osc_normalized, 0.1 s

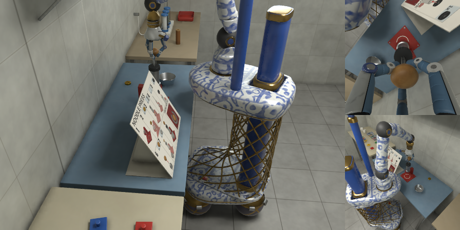R 355 205 288, 0 1 -100, 72 70 1, 19, tips 0 -14 141, 16 8 142, -18 9 142. Base. Camera -474 1364 928, 43 -69 -58, -85 -53 -1

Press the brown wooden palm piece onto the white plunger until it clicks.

[0.000, -0.002, -0.024, 0.000, 0.000, 0.000, 0.79, 0.000, 0.000, 0.000, 0.000, 0.000, 0.000, 0.000, 0.000, 0.000, 0.000, 0.000, 0.000]
